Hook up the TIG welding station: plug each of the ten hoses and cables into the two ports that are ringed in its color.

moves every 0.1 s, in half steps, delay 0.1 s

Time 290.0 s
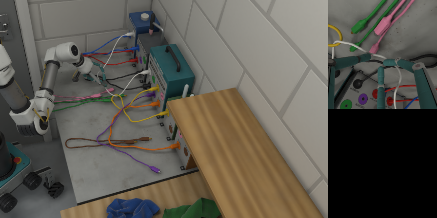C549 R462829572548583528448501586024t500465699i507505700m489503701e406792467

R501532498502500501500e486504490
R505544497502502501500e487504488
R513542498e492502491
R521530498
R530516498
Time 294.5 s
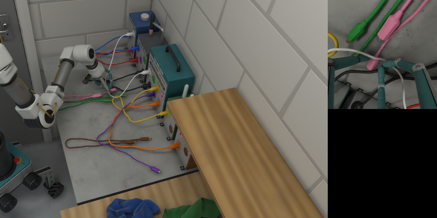C549 R471841572537591518455500589022t500465699i504505698m489503701e411791476

Rt500501500
R500496500t500500501
R506486502t500499501
R507470504t500499501
R504454501
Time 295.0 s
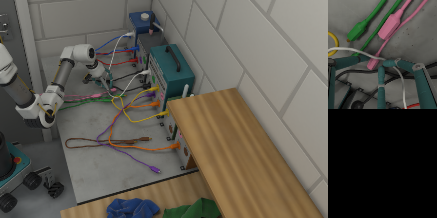C549 R471841573536591518455500589023t500464700i506505699m490503700e411791476

R489446495
R463458483t500500499
R445474475
R441490474
R452496479
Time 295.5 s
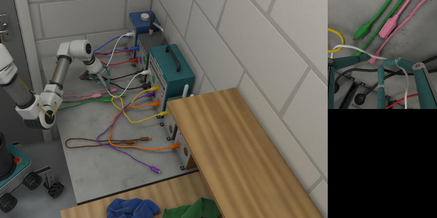C549 R467833570537591518455500589024t500464699i507504699m489503701e411791475

R471498487
hold
hold
hold
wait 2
R494486498
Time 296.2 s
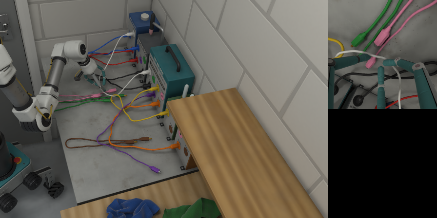C549 R462833568537591518455500589024t500464699i506504699m489503701e408792472

R490474497
R489466497
R489468497
R492476498
hold
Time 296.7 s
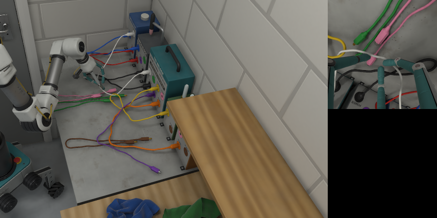C549 R461829568537591518455500589024t500464699i507504699m489503701e408792472

hold
hold
hold
R520496508
R543494515
R564484523
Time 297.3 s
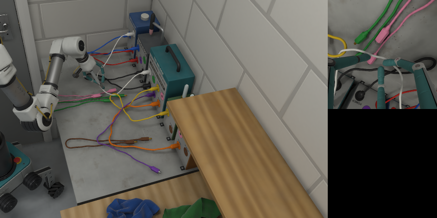C549 R461828568537591518455500589024t500464699i507504699m489503701e409792473

R562476523
R515470505
R460474486
R434490476
R446500479
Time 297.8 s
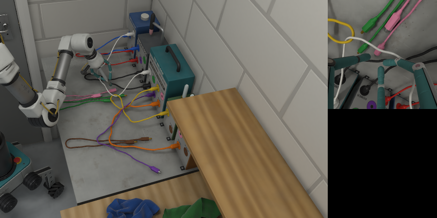C549 R468824570536591518455500589024t500464699i507504699m489503701e413790477

hold
hold
hold
R498498499
R494500498
R489506497
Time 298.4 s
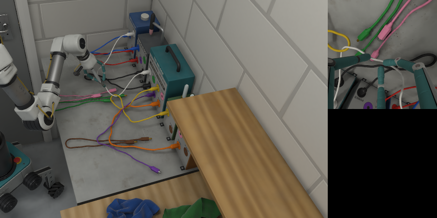C549 R462825568537591518455500589024t500464699i507504699m489503701e410791474

R485508495
R487506496
hold
hold
hold
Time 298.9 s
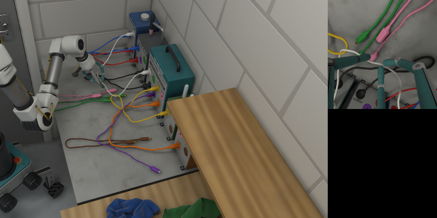C549 R460826567537591518455500589024t500464699i507504699m489503701e409791473

R500516500502502494500
R504534501505504491500
R505554504506506487500
R509560505507506485500
R513558506506506487500
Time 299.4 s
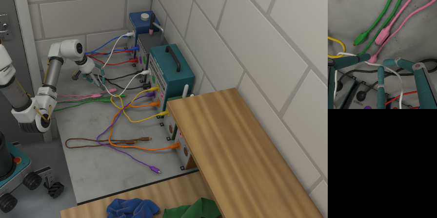C549 R462832568541589519457500590024t500464699i507504699m489503701e407792471

R518548510
R524536511
R528526512
R529516513
R531508514
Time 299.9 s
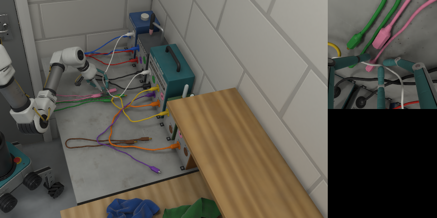C549 R466841570545587520459500591024t500464699i507504699m489503701e406792470

R531504514
R528502512
R518500510
hold
Ri502501501
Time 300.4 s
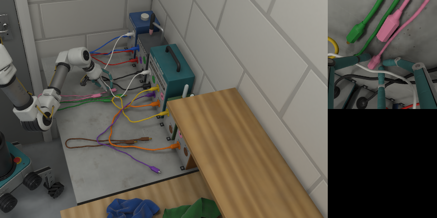C549 R472842572545587520459500591023t500464699i507504699m490503701e409792473

R500498500i503501501
hold
Ri504502501
Ri506503501m485511500
Ri507504501m486510499
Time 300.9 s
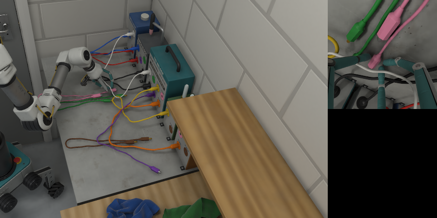C549 R472842573546587520459500591024t500464699i508504699m490504700e409791473

Ri508504501m488509499
Ri508504502
hold
Ri507502503
Ri507502504
Ri506501504
Ri506500504
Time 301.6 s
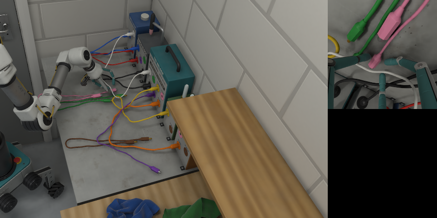C549 R472841572546587520459500591037t500464699i510506699m476514699e409791473

Ri505500503
hold
Ri505501501
Ri505501500
Ri505502499
Ri506502499
hold
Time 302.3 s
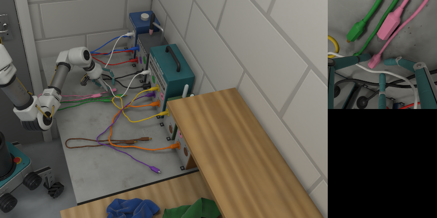C549 R472841573546587520459500591037t500464699i509505699m476514699e409791473

R483494493501500498500i505501501
R465486485501500496500i504501503
R452472479502502494500i502500504
R446454478504502495500i498499504
R450434479504502493500i496498501
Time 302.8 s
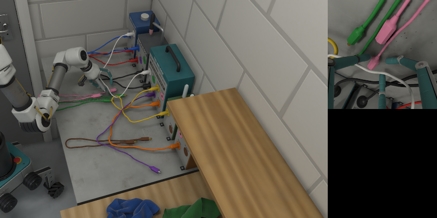C549 R469840571547586521459500591040t500464699i514507701m475514699e407792471

R455422482502500492500i497499498
R455436482502500492500
R454460480
R461482484501502496500
hold
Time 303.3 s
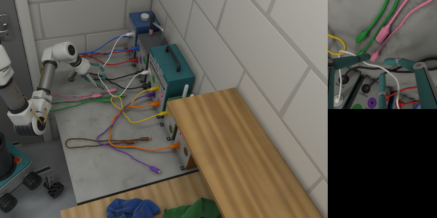C549 R460828567551583522460500591037t500464699i510505700m475514699e403793466

hold
hold
R496498499
hold
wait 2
Rt500503500i498499499m516491500
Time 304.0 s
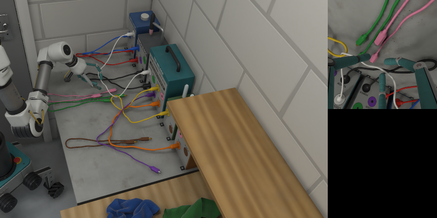C549 R457828566552583522460500592038t500464699i510505700m475514699e402793465

hold
Ri498499500m514492500
hold
hold
hold
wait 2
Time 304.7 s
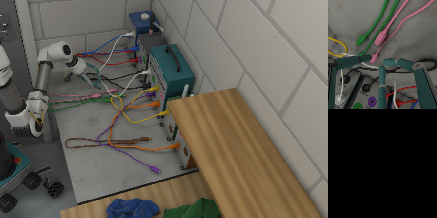C549 R457828566552583522460500592021t500467699i508504700m492505700e402793465

hold
R498520499
R501544502
R512558508
R527558514
R538548518
R546538520
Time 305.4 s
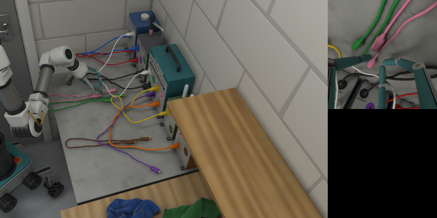C549 R459835567552583522461500592021t500467699i508504700m492505700e401793465

R548526521
R546514520
R542508519
R538504518
R528500512
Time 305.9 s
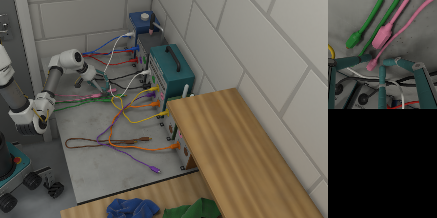C549 R468841571552583522460500592021t500467699i508504700m492504700e405792469

Ri500501500
Ri501501500
Ri502502501
Ri503502501
hold
Rt500502500i498499500m503498500
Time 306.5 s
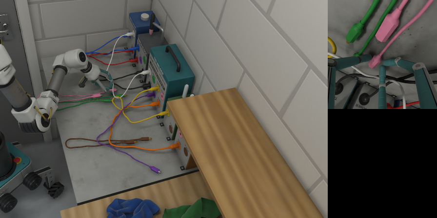C549 R472842572552583522460500592021t500467699i507505699m493504700e407792471

R499500498t500505500i496497500m505497500
R501500496500502500500
R502500492500504500500t500505500i496497500m505497500
R502498492500506500500t500504500i495497500m506497499
Rt500505500i494497499
Rt500501500i497499499m505498498
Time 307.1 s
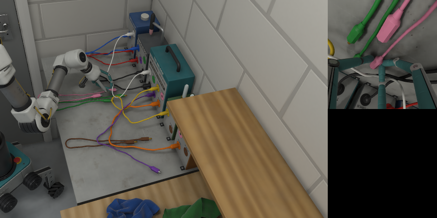C549 R473842572552583521462500592012t500473699i505502700m495502701e407792471

R489490497t500514496i482490491m521489490
R476482495t500527491i467481481m536481480
R459482496t500531489i462479476m540478475
R445486494t500524492i468482481m533482480
R437492494m533481481
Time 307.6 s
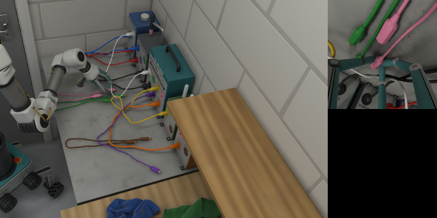C549 R470840571552583521463500593008t500476698i504502700m497501700e406792470

R433492492i468482482
R435486493
R442476493
R454468494
R470462497
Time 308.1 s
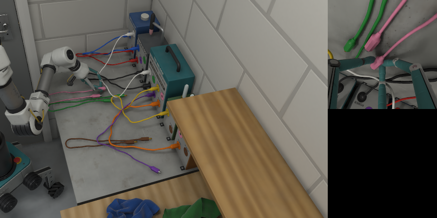C549 R458838570552583521463500593008t500476698i504502700m497501700e400794468

R482470499
hold
hold
hold
hold
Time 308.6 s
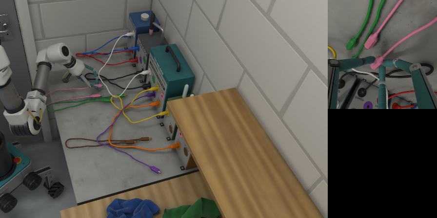C549 R455834569552583521463500593008t500476698i504502700m497501700e399795468

R502476488501500498500
R507454475501500496500
R517424451502498494500
R524404434502498492500
R529392419502498492500
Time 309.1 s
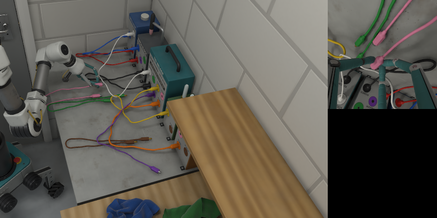C549 R457826565554582522463500593008t500476698i504502700m497501700e400794466

R530386413502498492500
R535388406502498492500
R537392398503498490500
R540404389503498490500
R540416387502498492500e500458398
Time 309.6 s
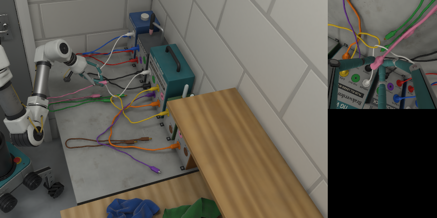C549 R464805547557578524461500592008t500476698i504502700m497501700e405789452

R535438406502498494500e460488438
R528458429e407532505
R520474448e354572581
R518482453t500525492i466481480m535480479e329584645
R514486454t500528491i462479477m538478476e330572689
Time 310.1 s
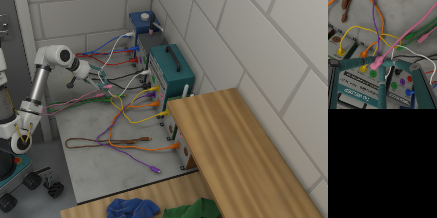C549 R471795531559576527460499591008t500476698i504502700m497501700e395789445

R512490453t500531488i459477473m542476472e351548710
R517492443t500533487i457476471m544475470e377520741
R525496424498500499500e416492757
R531500405498498499500t500532488e467476726
R536504388e522480636
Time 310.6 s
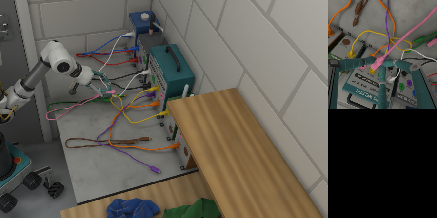C549 R476792519559576527460499591007t500477697i504502700m497502700e367798486

R542504373498498501500e559494539
R550500362498498499500e581506468
R555498358498498499500t500524492i465480479m536479478e587510432
R564502365t500521494i468481482m532481481e589508420
R577508377498498499500e591502419
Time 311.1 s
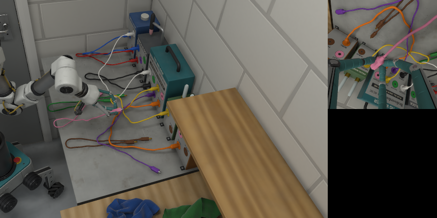C549 R486794494558576528457500590008t500477698i504502700m497502701e376797497

R596518402498498501500e594494430
R614528434497498503500t500523493m533481481e596486443
R627540474496500505500t500524492i466481480m535480479e594482466
R629548508496500505500t500528491i462479477m538478476e591478483
R631552531496502505500t500531489i459476473m542476472e587476497
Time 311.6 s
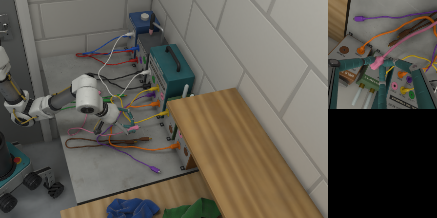C549 R507799479556578528456500590008t500477698i504502700m497502700e394796484

R627552542496502505500t500532488i457475471m544475470e585472503
R620546538496502505500e583468502
R610536529496500505500e582464499
R601524512497500503500e581462493
R590514498497500503500
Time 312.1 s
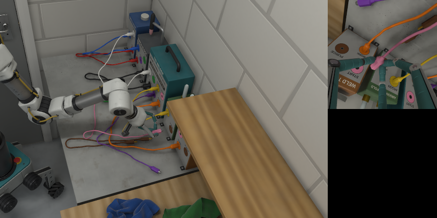C549 R531810485552581526456499590007t500477698i504502700m497502700e411791484

R581506489
R567500487498502501500
R543498488t500525492i465480479m536479478
Rt500522494i468482482m532481481
R506496495500500500500
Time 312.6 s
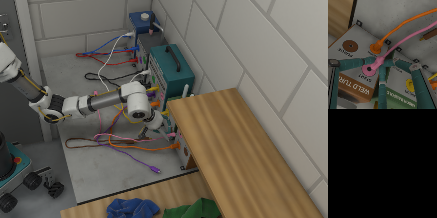C549 R546812483551583524457500590008t500477698i504502700m497502700e424784482

R498496499t500522493
Rm533481481
hold
R498496499
R507496504499500502500
R514498508499498504500
R518498510
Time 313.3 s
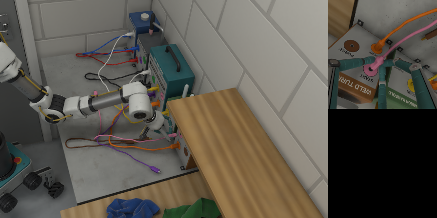C549 R546811483550583524457500590008t500476698i504502700m497501701e425783481

R517496507
R515496507
R511494505
R507496504
Rt500526491i464480478m536479477
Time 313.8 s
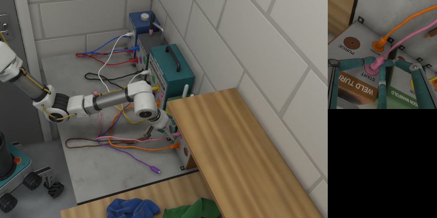C549 R550812485548584524456499590008t500476698i504502700m497502700e429781481

Rt500529490i460478475m540477474
Rt500532488i457476471m543475470
hold
R503496503
Rt500537485i451472465m548471464
R507496504t500544480i444468455m555467454
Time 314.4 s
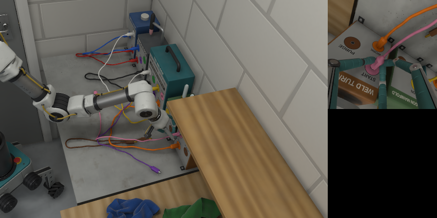C549 R550812485548584524456499590007t500477697i504502700m498502700e429780481

R512494508t500546479i443467453m557467452
R516494509i442467453m557466452
R517494512
R519494514e520484508
R521494515
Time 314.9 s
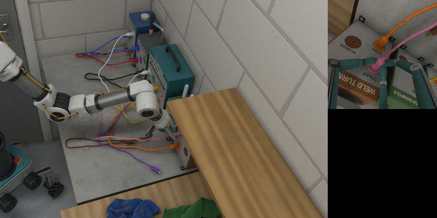C549 R551812485548584524456500590007t500480696i505503700m499504700e430780481

R520494516
hold
hold
Ri440466452
hold
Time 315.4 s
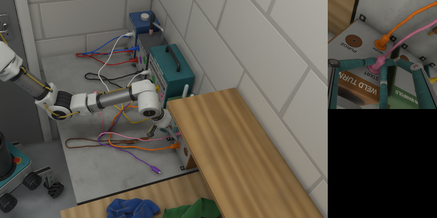C549 R553812485548585523457499590008t500480696i506503700m501504700e432778483

hold
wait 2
R502494509
R494496507
R491498503
R487498502501498498500
